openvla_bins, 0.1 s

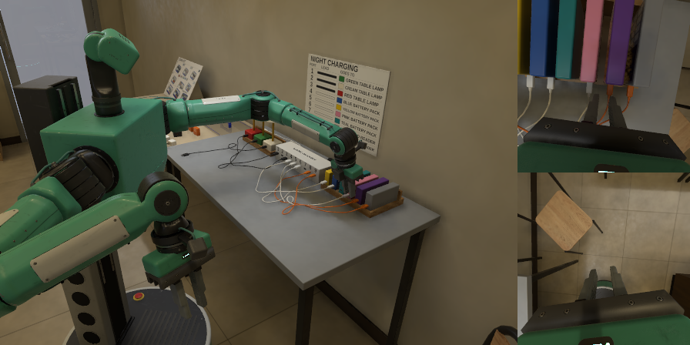R -116 234 661, 18 94 29, -68 33 -66, 25. L 317 68 1309, 23 81 55, 49 39 -78, 19. Base. Camera 723, 1 -89 -45

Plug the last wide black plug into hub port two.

128 128 128 128 128 128 58 113 121 136 128 144 135 43 128 128 128
